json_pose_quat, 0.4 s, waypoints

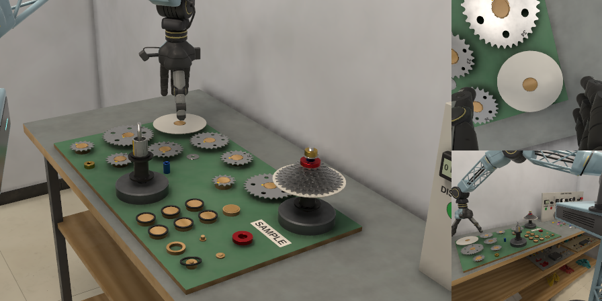R 579 719 100, 0 1 -100, 7 100 1, 152, tips 0 -97 174, 30 95 176, 0 95 176, -30 95 176. Camera 300 -976 740, 22 88 -42, 97 -24 1
{"arm": {"position": [0.579, 0.719, 0.100], "rotation": [0.001, -0.036, -0.999, -0.004], "gripper": 0.152, "thumb": [0.000, -0.097, 0.174], "index": [0.030, 0.095, 0.176], "middle": [0.000, 0.095, 0.176], "ring": [-0.030, 0.095, 0.176]}}

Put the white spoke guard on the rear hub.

{"arm": {"position": [0.584, 0.727, 0.036], "rotation": [0.000, -0.055, -0.998, -0.007], "thumb": [0.000, -0.097, 0.173]}}
